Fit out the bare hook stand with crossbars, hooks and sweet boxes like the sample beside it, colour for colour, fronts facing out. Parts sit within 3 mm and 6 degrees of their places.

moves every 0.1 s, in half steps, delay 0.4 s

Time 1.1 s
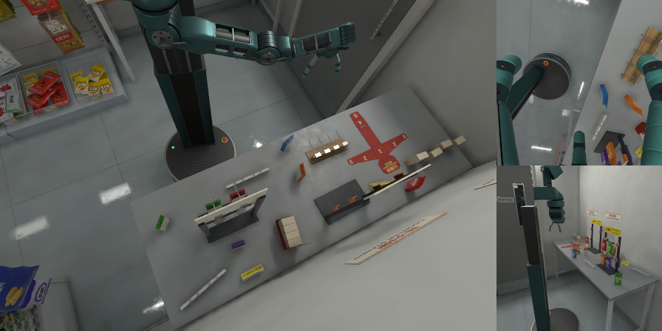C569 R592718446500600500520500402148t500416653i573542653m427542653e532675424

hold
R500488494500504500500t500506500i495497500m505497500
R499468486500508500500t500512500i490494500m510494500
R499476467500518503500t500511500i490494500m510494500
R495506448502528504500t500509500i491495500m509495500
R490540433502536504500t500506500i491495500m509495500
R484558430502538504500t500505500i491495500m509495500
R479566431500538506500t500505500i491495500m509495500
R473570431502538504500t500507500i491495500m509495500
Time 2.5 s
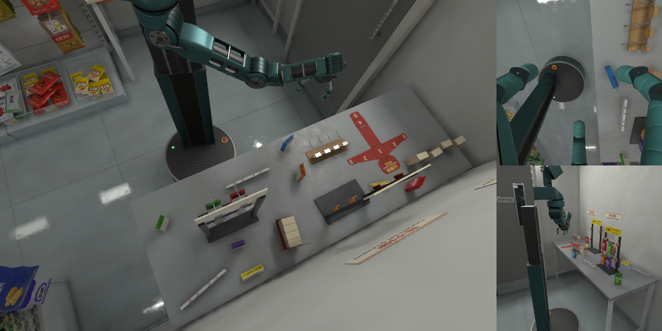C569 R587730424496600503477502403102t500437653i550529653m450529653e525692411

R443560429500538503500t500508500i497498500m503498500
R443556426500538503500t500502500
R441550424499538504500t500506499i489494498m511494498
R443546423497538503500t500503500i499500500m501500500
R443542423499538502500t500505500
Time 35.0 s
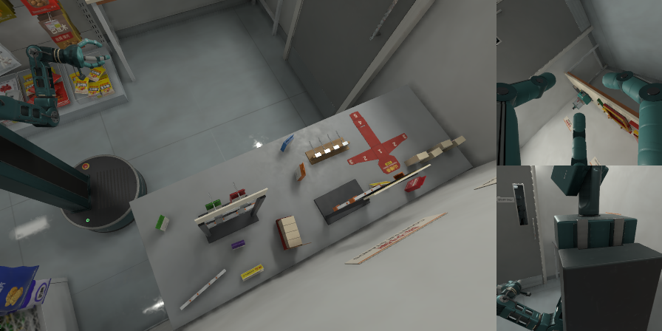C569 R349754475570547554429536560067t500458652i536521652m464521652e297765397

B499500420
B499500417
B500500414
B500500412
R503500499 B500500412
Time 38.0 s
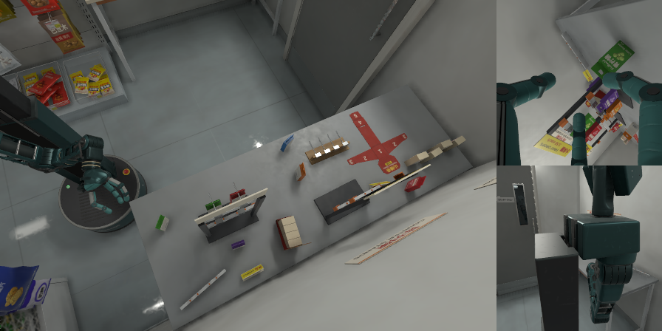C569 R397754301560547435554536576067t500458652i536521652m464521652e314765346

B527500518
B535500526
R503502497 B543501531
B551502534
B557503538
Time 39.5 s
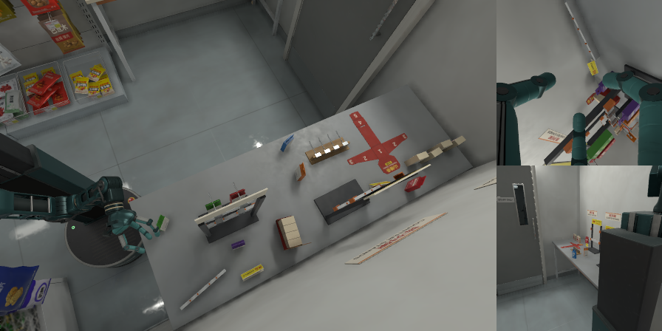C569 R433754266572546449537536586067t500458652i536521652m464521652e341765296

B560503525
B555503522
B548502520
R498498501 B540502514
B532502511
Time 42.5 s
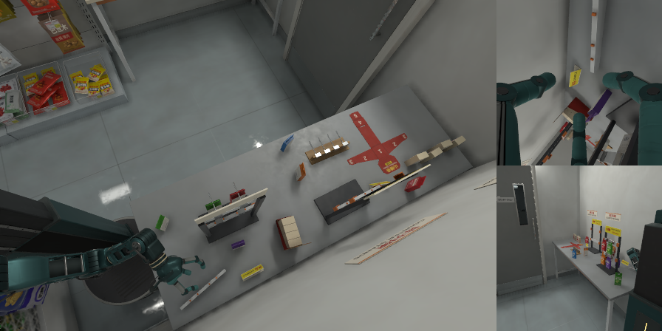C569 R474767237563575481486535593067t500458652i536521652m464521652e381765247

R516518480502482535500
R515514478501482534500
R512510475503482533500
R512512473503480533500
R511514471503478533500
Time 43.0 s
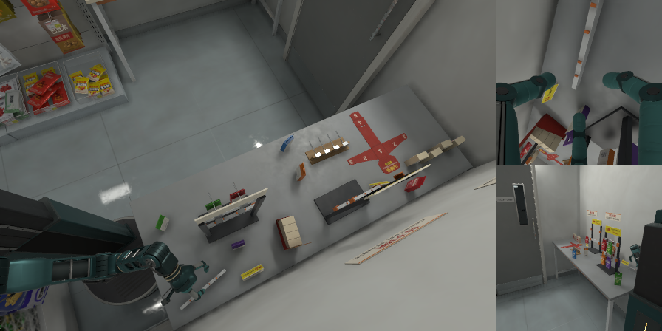C569 R477775233538592491461525589067t500458652i536521652m464521652e391760244

R509518471505478532500
R505526477504484524500
R503534484503490514500
R500526494500496506500
R499510498501498502500
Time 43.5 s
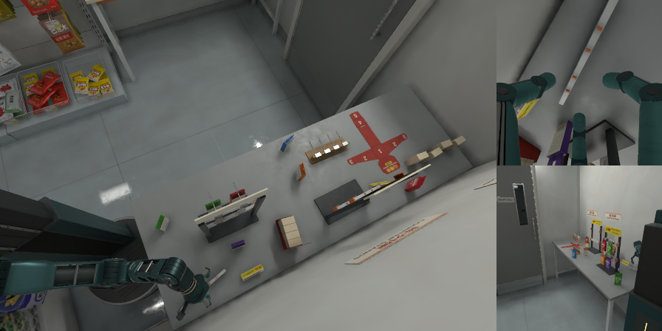C569 R479778226510599498440508580067t500458652i536521652m464521652e403753240

R500500500
hold
R500504500
R500528500
R498554501
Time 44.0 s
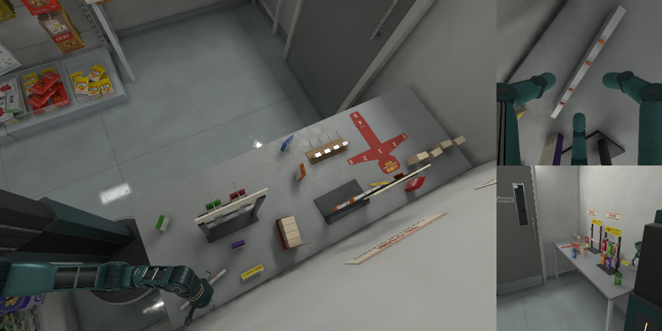C569 R480784223500600500435500576067t500458652i536521652m464521652e407750237

R498564501500502500500
R498558501
R500540500
R499522498
R506508492
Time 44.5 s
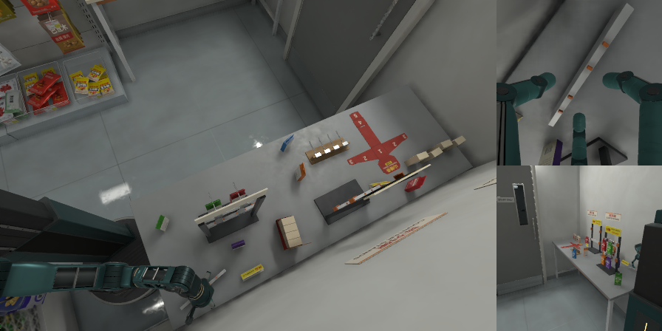C569 R479791223500600500435500576067t500458652i536521652m464521652e405752237

R512504485
R515500482
R515500482
R514498485
R511498488
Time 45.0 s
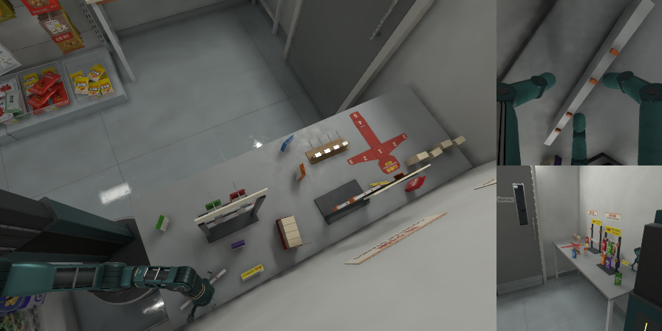C569 R480798222500600500435500576067t500458652i536521652m464521652e404753237

hold
R501500497
hold
R500500500
R499500503
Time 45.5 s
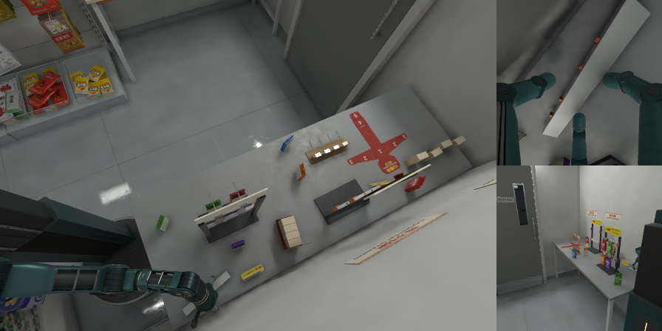C569 R483798218500600500435500576067t500458652i536521652m464521652e407751235

R491504512497500499500
R483508519
R487514517
R494516506
R498516501
R500512500
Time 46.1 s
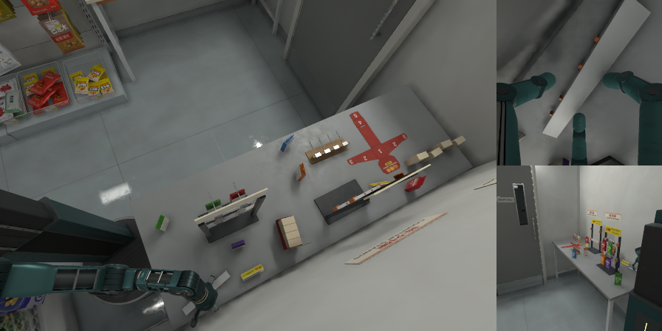C569 R482799220501600499435501576067t500458652i536521652m464521652e406751235

hold
hold
R500502500501500502500t500503500i498499500m502499500
R501502497t500508500i493496500m507496500
Rt500512500i490494500m510494500
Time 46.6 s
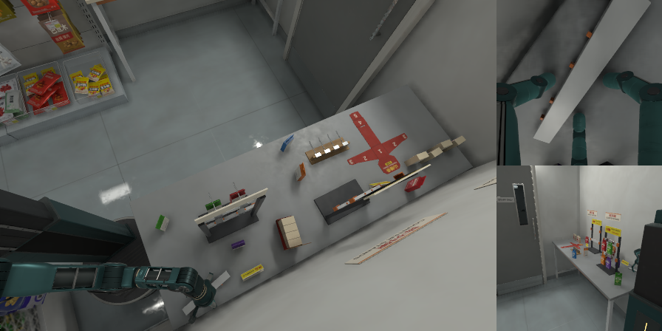C569 R481802221501600499435501576067t500458652i536521652m464521652e404753236

R501504496t500512500i490494500m510494500
R501504497500500500500t500512500i490494500m510494500
R499504498t500502500i495497500m508495500
Rt500502499i498499499m502499499
Rt500505497i495497497m504497497
Rt500509496i492495496m506496496
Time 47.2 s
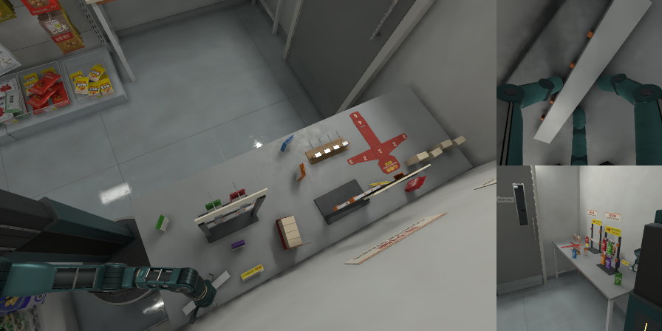C569 R481802221500600500435500576048t500469653i528516652m472516652e405752236

Ri493496497m506496497
R498500501t500510497i493495498m506496498
R498492501i492496498m507496498
R500480500
R502456499
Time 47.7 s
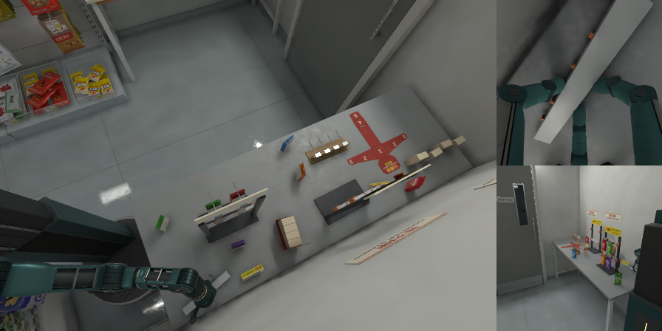C569 R482802221500600499435501576038t500471652i523513651m477513651e404752236

R498434501
R481420513494502496500
R461422527487504494500
R435438540479506488500
R416456544476506485500i495496498m504497499
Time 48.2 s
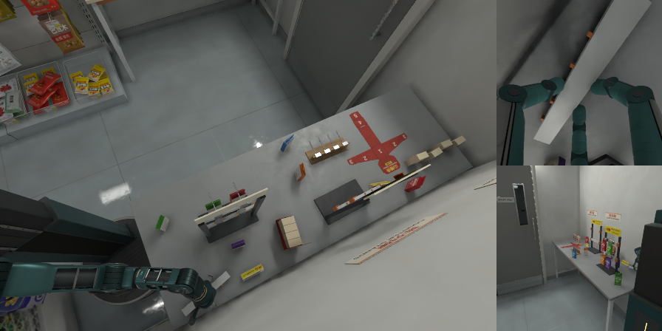C569 R482797221500600500435500576036t500470652i521512651m479512651e405752236

R404466540479508482500i495496498m504496499
R401464532480508479500i496496497m504496498
R404456523485504480500i496496498m504496498
R407448518487502481500i496496498m504496498
R412442514487500481500i496496498m504496498
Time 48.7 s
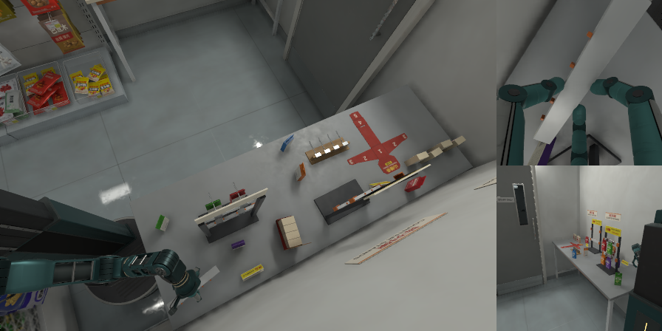C569 R468781229510598485439518577036t500470652i521512651m479512651e396758242

R415442513489498481500i496496498m504496498
R427452511490498484500i496495498m504495498
R446466508493498487500i496495498m504495498
R472484504495500493500i496495498m504495498
Ri496495498m503495498
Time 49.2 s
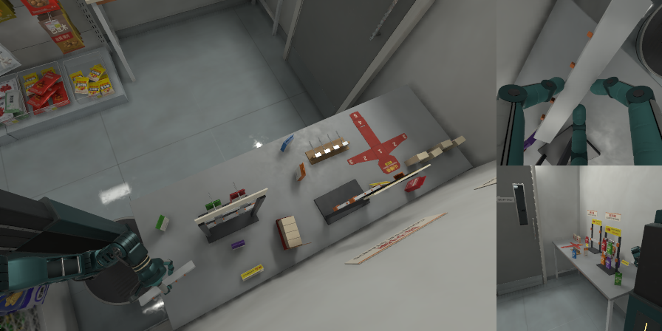C569 R444768234527592472447538575036t500470652i521512651m479512651e376766246

Ri496495498m503495498
Ri496495498m503495498
Ri496495498m503495498
Ri497495498m503495498 B497500495
Ri497495498m503495498 B491500487
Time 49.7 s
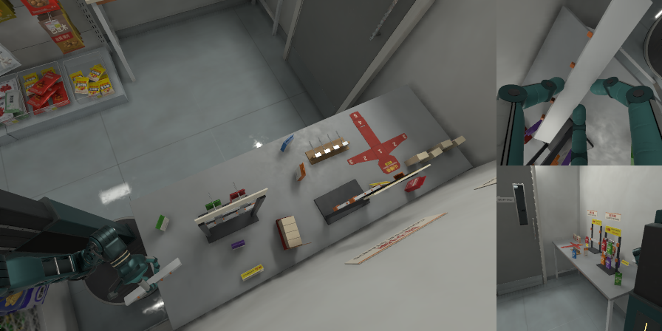C569 R435762235535589469449545573036t500470652i521512651m479512651e367768245

Ri497494498m503494498 B483500476
Ri497494498m503494498 B476501466
Ri497494498m503494498 B470501457
R496498502i497494498m503494498 B464502449
Ri497494498m503494498 B459502442
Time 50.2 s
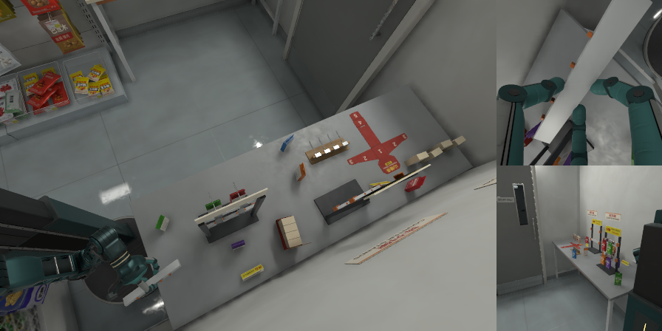C569 R434762234533589468451545575036t500470652i521512651m479512651e367768246

Ri497494498m502494498 B454503434
R498498501i497494498m502494498 B450503429
Ri498494498m502494498 B446504423
Ri498494498m502494498 B444504419
Ri498494498m502494498 B442504416
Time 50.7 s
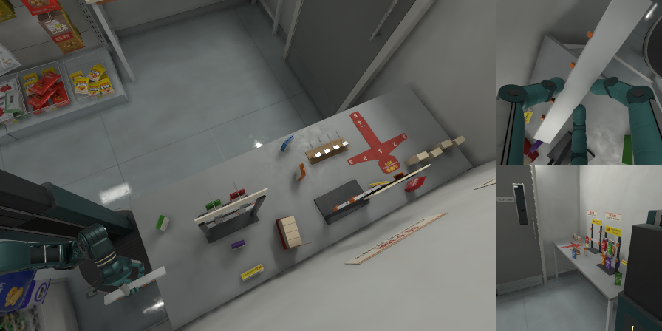C569 R418762232527589463465545582036t500470652i521512651m479512651e356768255

Ri498494498m502494498 B441505416
Ri498494499m502494499 B441505415
Ri498494499m502494499 B442505417
Ri498494499m502494499 B444504421
Rt500511496i498494498m502494498 B446504423
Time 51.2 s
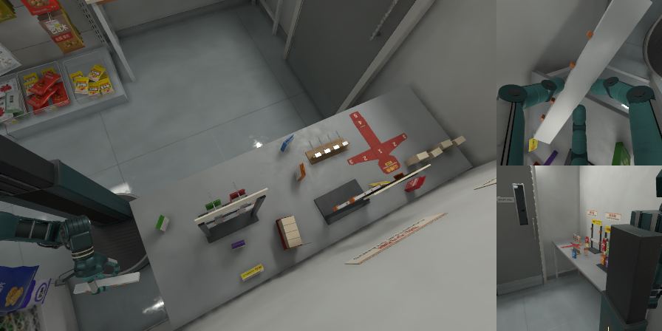C569 R394762234516589457490545589036t500470652i521512651m479512650e340768273

Ri498494498m502494498 B450504427
Ri498494498m502494498 B454504433
Ri498494498m501494498 B459503442
Ri498494499m501494499 B464502450
Ri498494499m501494499 B470502458
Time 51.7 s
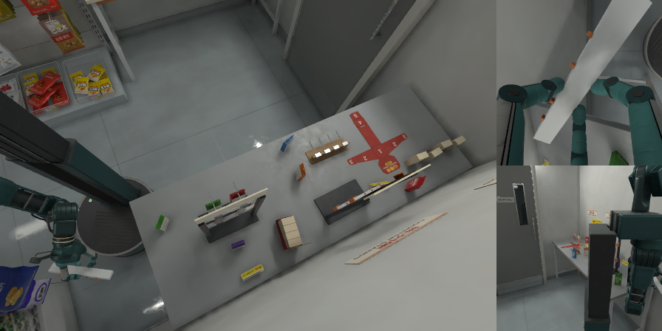C569 R370762244503589454516545588036t500470652i521512651m479512651e330768297

Ri498494499m501494499 B476502465
R501500498i498494498m502494498 B483501476
R500500498i498494498m501494498 B490501486
R502500499i498494498m501494499 B496501493
Ri499494498m501494499 B497501491
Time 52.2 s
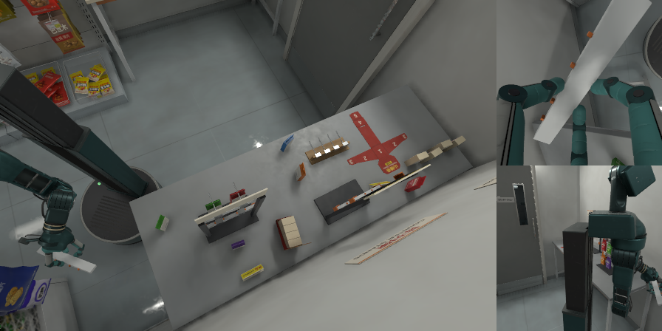C569 R357762254493589454533545583036t500471652i521512651m478513651e328768315

Ri499494498m501494499 B495501483
Ri499494499m501494499 B490501471
Ri499494499m501494499 B486501462
R499496504i499494499m501494499 B483502455
Ri498493499m501494499 B480502449
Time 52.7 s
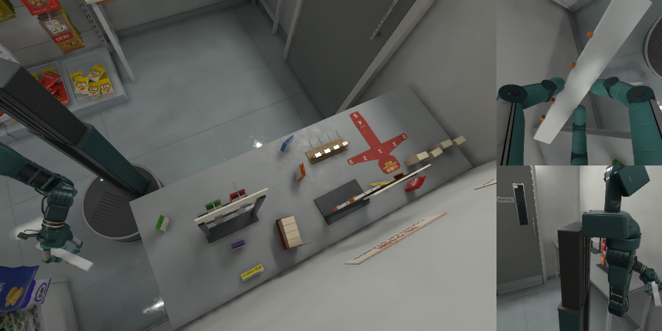C569 R354762256491589455536545581036t500471652i521512651m478513651e328768319

R498500500i498493499m501494499 B477502442
Ri498494499m501494499 B475502436
Ri499494498m501494498 B473503430
Ri499494498m501494498 B472503425
Ri499494498m501494499 B470503422
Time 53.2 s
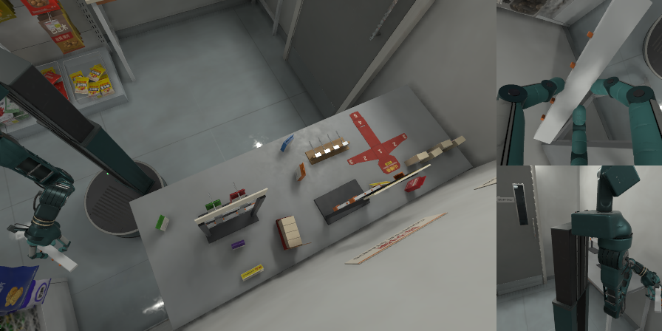C569 R342762260484589457549545574036t500471652i521512651m478513651e327768325

R500498500i499494498m501494499 B470503422
Ri499494498m501494499 B469503421
Ri499494499m501494499 B470503422
Ri499494499m501494499 B471503425
Ri499494499m501494499 B472502428
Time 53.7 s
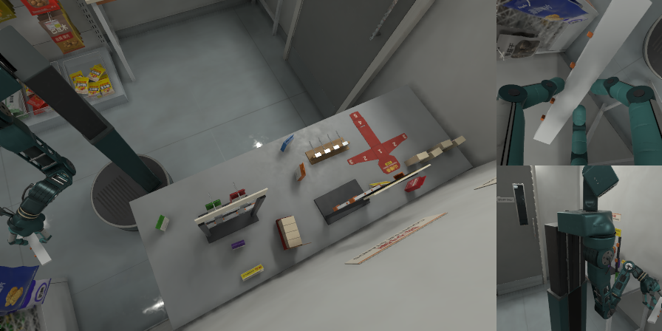C569 R323762270473589463568545558036t500471652i521512651m478513650e326768337

Ri498494499m501494499 B474502433
Ri498494499m501494499 B476502438
Ri499494499m501494499 B478502443
Ri499494498m501494498 B481501451
R502500499i499494498m501494498 B485501460
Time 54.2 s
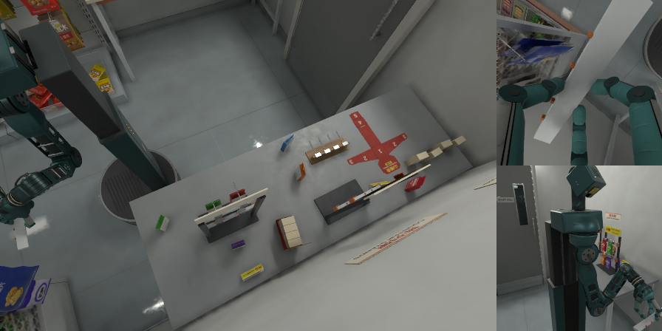C569 R307762287463589472582545536036t500471652i522512651m478513651e330768350

Ri499494499m501494499 B488501468
Ri499494499m501494499 B491501476
Ri499494499m501494499 B495501485
R501498499i498494499m501494499 B498501494
Ri498494499m501494499 B496501498
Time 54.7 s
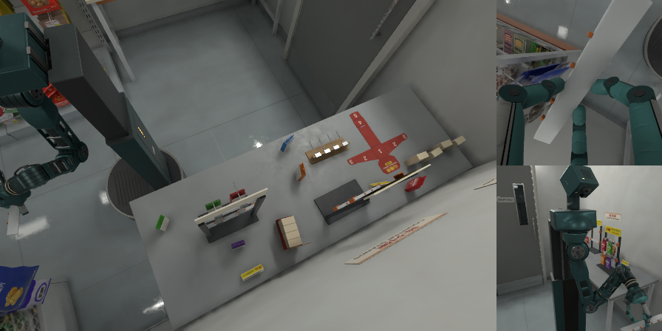C569 R300762299458589480587545519036t500471652i521512650m478513650e335768358

Ri499494499m501494499 B491501501
Ri499494498m501494499 B484501504
Ri499494498m501494499 B477500510
Ri499494498m501494499 B470500515
Ri499494499m501494499 B464500520
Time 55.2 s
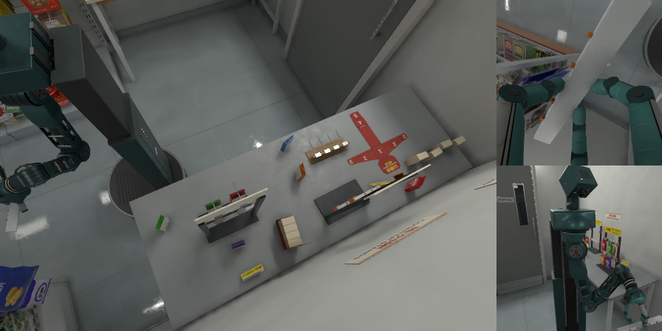C569 R300762302458589482588545516036t500471652i521512651m478513651e337768359

Ri499494499m501494499 B458499522
Ri499494499m501494499 B453499525
Ri499494499m501494499 B448498525
Ri499494499m501494499 B444498525
Ri499494499m501494499 B439497526
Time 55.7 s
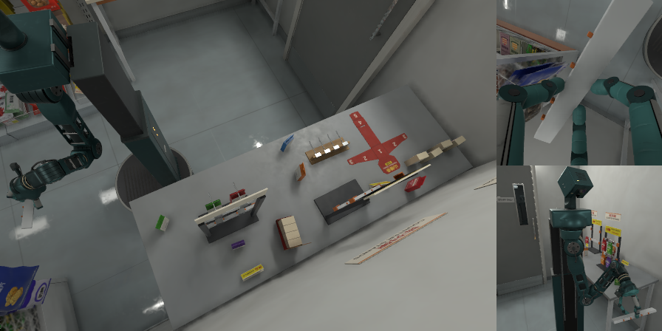C569 R314762305458589481588545517036t500471652i522512651m478513651e349768362

Ri499494498m501494498 B435497525
Ri499494498m501494498 B432497525
Ri499494499m501494499 B428497523
Ri499494499m501494499 B426496524
Ri499494499m501494499 B425496523
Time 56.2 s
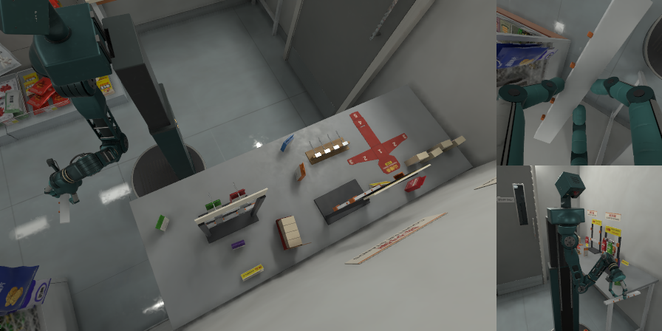C569 R347762311459589478586545523036t500471652i522512651m478513651e377768370

Ri499494499m501494499 B424497521
Ri499494499m501494499 B422497519
Ri499494499m501494499 B421497521
Ri499494499m501494499 B423497521
Ri499494499m501494499 B424497519
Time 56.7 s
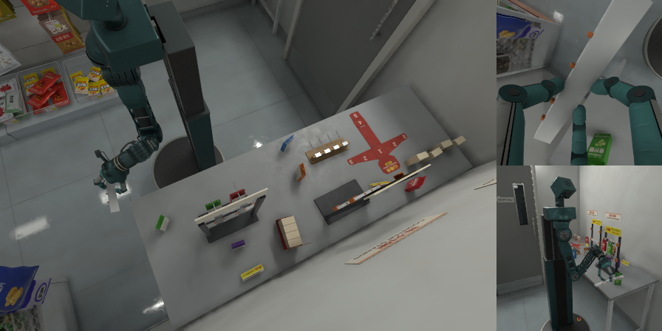C569 R389762322461589475584545531036t500471652i522512651m478513651e413768383

Ri499494499m501494499 B425497519
Ri499494499m501494499 B427498518
Ri499494499m501494499 B430498516
Ri499494498m501494498 B433498517
R498500501i499494498m501494498 B436498517
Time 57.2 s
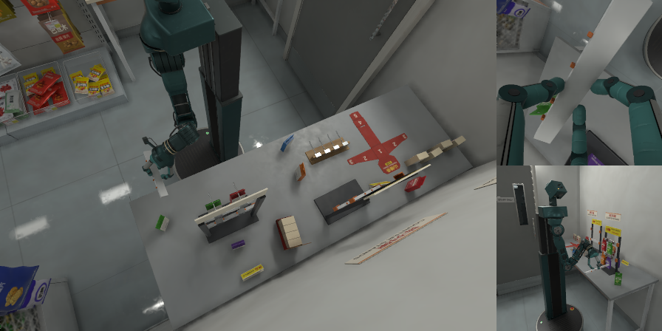C569 R432762338463589471581545537036t500471652i522512651m478513651e450768401

Ri499494499m501494499 B441498515
Rt500512496i499494499m501494499 B445499513
Ri499494499m501494499 B450499511
Ri499494499m501494499 B455499510
Ri499494499m501494499 B460499509
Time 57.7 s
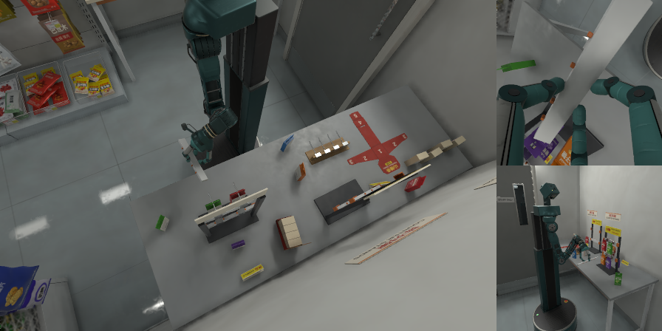C569 R468762355465589469578546543036t500471652i522512651m478513650e482768420

Ri499494499m501494499 B466499506
Ri499494499m502494499 B473500504
Ri499494499m502494499 B479500502
Ri499494499m501494499 B485500501
Ri498494498m501494498 B492500501
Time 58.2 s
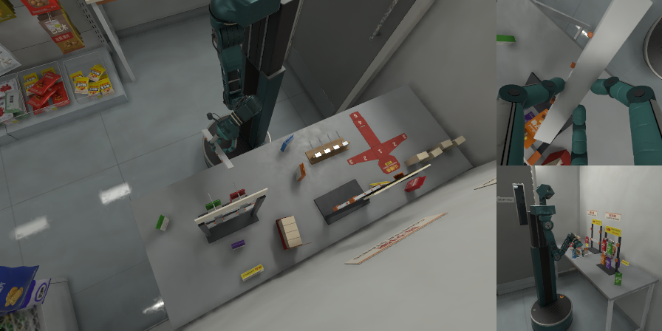C569 R492762368467589467576546547036t500471652i522513651m478513651e504768434

Ri498494498m501494498
Ri499494498m501494498
Ri499494499m501494499
Ri499494499m501494499
Ri499494499m501494499
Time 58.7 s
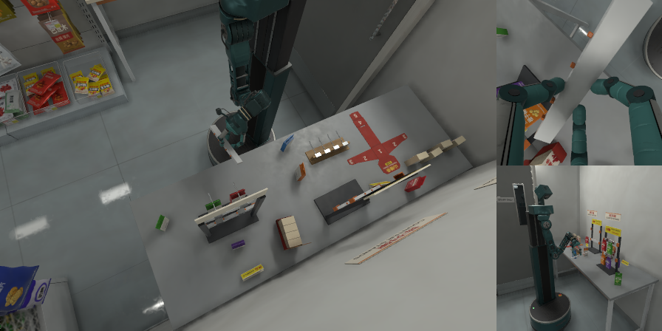C569 R499762374467588467575546547036t500471652i522512651m478513651e512768440

Ri499494499m501494499
Ri499494499m501494499
Ri499494499m501494499
Ri499494499m501494499
Ri499494499m501494499
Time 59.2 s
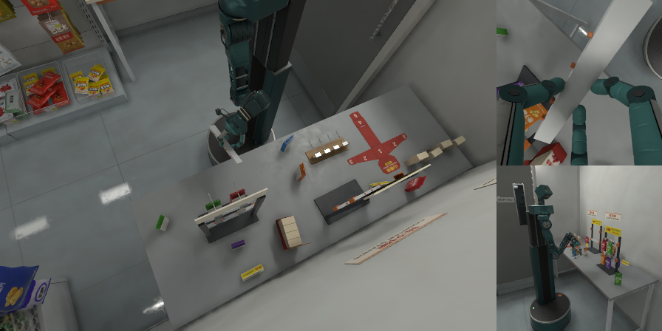C569 R499762373467589467575545548036t500471652i522513651m478513651e512768440

R504498499i499494499m501494499
R521494487494494502500i499494499m502494499
R545490472487488505500i499494499m501494499
R569484457480482508500i499494499m501494499
R586480446476478510500i499494498m501494498
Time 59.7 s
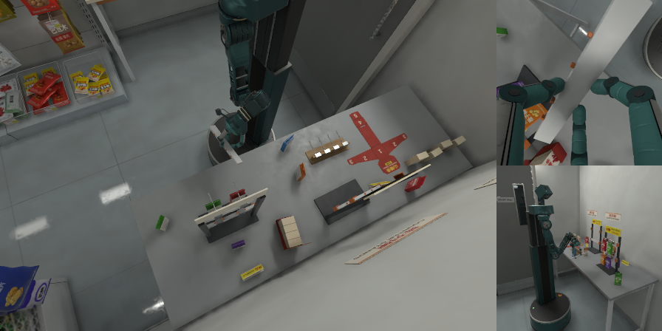C569 R499762373468589467575545548036t500471652i522513651m478513651e512768440

R595474441472476511500i498494498m501494498
R595472441470476510500i499494498m501494498
R593468442469476508500i499494499m501494499
R591466442469476508500i499494499m501494499
R592462444468476506500i499494499m501494499
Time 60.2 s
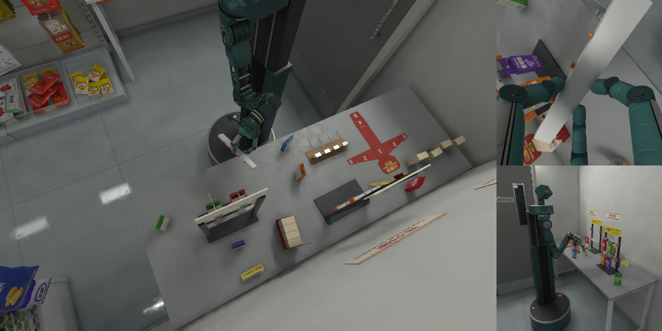C569 R514758363468580450565557550036t500471652i522512651m478513651e516768440

R592462444466476507500i499494499m501494499
R592460444467476509500i499494499m501494499
R590460445469476508500i499494499m501494499
R591460447471474507500i498494499m501494499
R591460449471474507500i498494499m501494499
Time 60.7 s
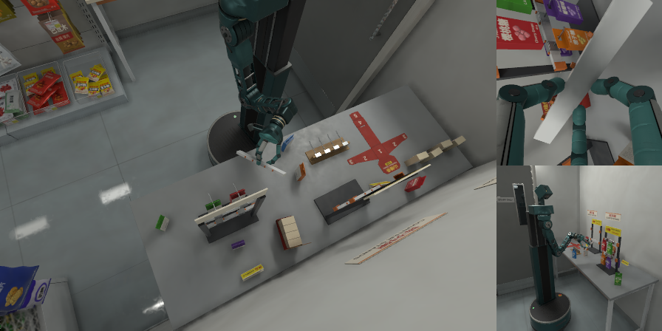C569 R538749347475561424550575543036t500471652i522513651m478513651e523766437

R595462452471472509500i499494499m501494499
R597464457471470509500i499494499m501494499
R602466464474470510500i499494499m501494499
R604466474474470510500i499494499m501494499
R606468486477470511500i498494499m501494499
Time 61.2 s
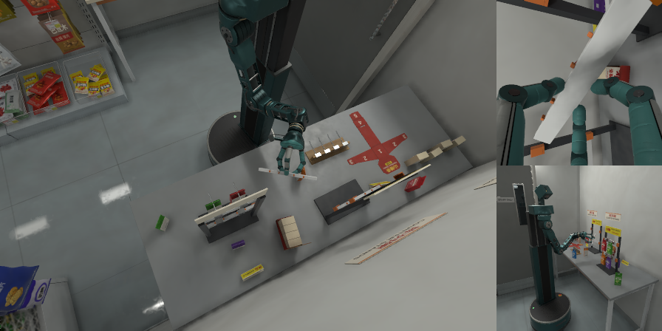C569 R563738332490536407536588531036t500471652i522512651m478513651e531762432

R608472496478470511500i498494498m501494499
R610474506480472510500i498494498m501494499
R609478515480472510500i499494498m501494498
R610480521482472509500i499494499m502494499
R610480523482472509500i499494499m501494499
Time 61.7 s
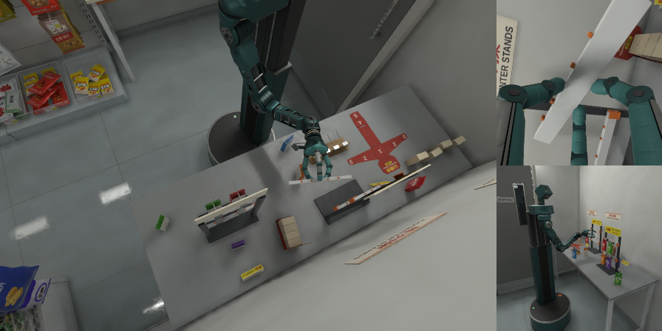C569 R590730325512515402520596518036t500471652i522512651m478513651e538758426

R610480521482474509500i499494499m501494499
R608482517484476509500i498494499m501494499
R588484499490482506500i498494499m501494499
R561488485493488505500i499494499m501494499
R530492484496494501500i499494498m502494498
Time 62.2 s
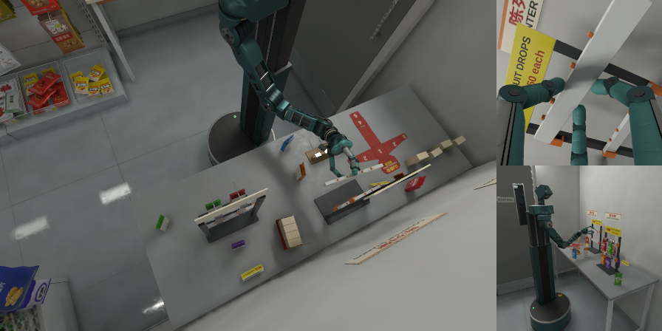C569 R620724329535501406509600505036t500471652i522513651m478513651e548751423

Ri499494498m502494498
Ri499494498m501494498
Ri499494499m501494499
Ri499494499m501494499
Ri499494499m501494499
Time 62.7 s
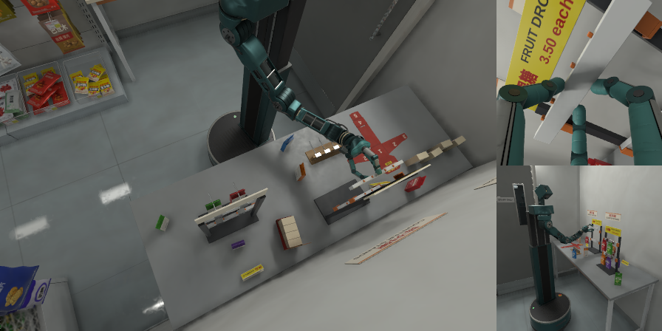C569 R637721328545496411504600498036t500471652i522512651m478513651e558740418

R504500490i498494499m501494499
R513502473i498494499m501494499
R519500462497500499500i499494499m501494499
R521502461i499494499m502494499
R517500467i499494499m502494499
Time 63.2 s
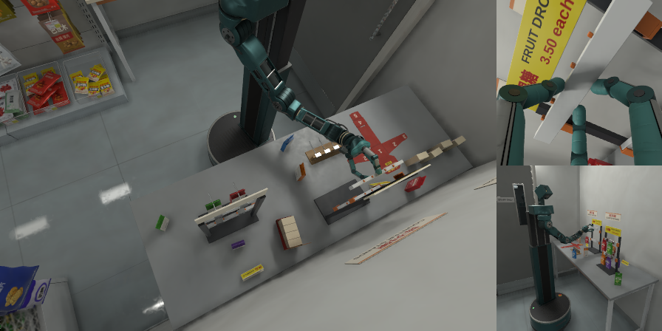C569 R637721328545496411504600498036t500471652i522513651m478513651e558740418

R510500481i499494499m501494499
Ri498494499m501494499e520438481
R498504501i498494499m501494499e511460489
R498502501i498494498m501494498e506474493
Ri499494498m501494498e501490497
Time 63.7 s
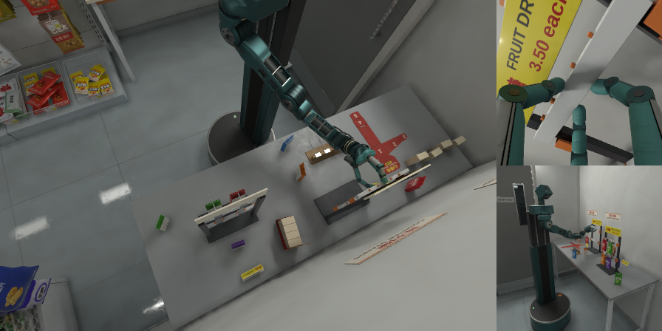C569 R641721319545495411505600497036t500471652i522513651m478513651e565724409

R500502500i499494498m501494498e498496501
Ri499494499m501494499e498498501
Ri499494499m501494499e498498501
Ri499494499m501494499e498498501
Ri498494499m501494499e498498501
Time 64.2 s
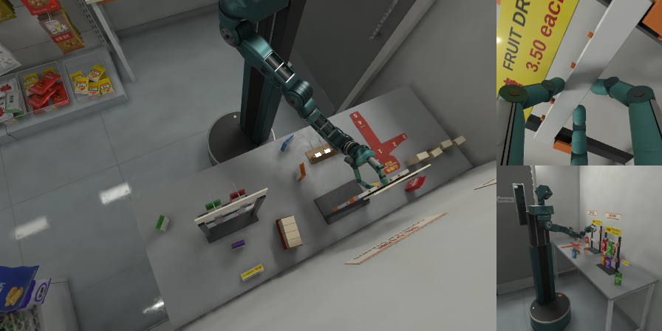C569 R641722319546495411505600497036t500471652i522512651m478513650e569714406

Ri498494499m501494499e496502501
Ri498494499m501494499e496502501
R499498503i499494498m501494499
R500498504i499494498m501494499
R500496504i499494498m501494499
Ri499494499m501494499
